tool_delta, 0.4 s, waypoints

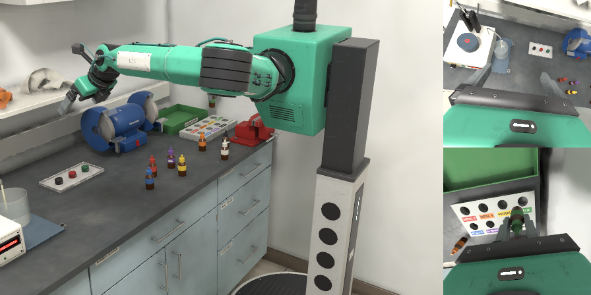R -42 687 2241, 0 100 -1, 53 1 85, 30. L -391 405 1242, -59 71 39, 54 -1 84, 110. Base. Camera 832, 0 39 92, 100 -1 0

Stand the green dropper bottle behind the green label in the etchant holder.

R507515541499500500490 L500500500500500500500 B500500500
